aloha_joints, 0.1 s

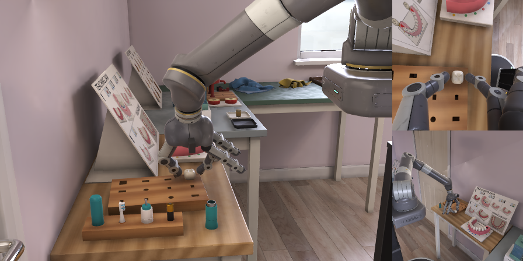R joints -74 70 -62 115 40 50 140, 508 72 52, 5 -44 -90, -98 -20 4, 35, tips 0 -31 176, 30 125 157, 0 28 178, -30 125 157. Torso joints 863. Base. Camera 410 1018 435, 8 -96 -28, -100 -8 -2
[-1.289, 1.228, -1.078, 2.012, 0.694, 0.875, 2.444, 0.23, 0.000, -0.031, 0.176, 0.030, 0.125, 0.157, 0.000, 0.028, 0.178, -0.030, 0.125, 0.157, 0.863, 0.000, 0.000, 0.000]

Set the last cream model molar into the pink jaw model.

[-1.289, 1.228, -1.077, 2.012, 0.696, 0.874, 2.444, 0.22, 0.000, -0.028, 0.176, 0.030, 0.125, 0.157, 0.000, 0.026, 0.178, -0.030, 0.125, 0.157, 0.863, 0.000, 0.000, 0.000]
